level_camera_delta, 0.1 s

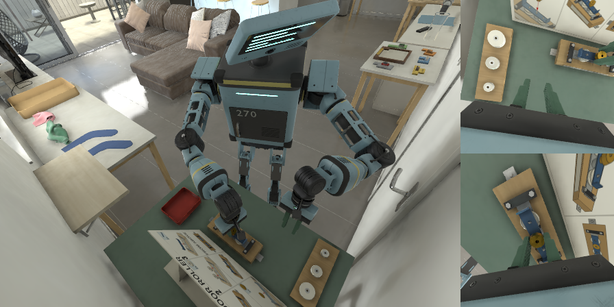R -62 812 362, -1 100 0, -78 -1 -62, 27. L 145 748 339, -25 93 -28, -76 0 65, 30. Base. Camera 877, -6 72 69, 100 9 0

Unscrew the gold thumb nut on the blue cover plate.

R500499499500447501473 L500500500500500500500 B500500500
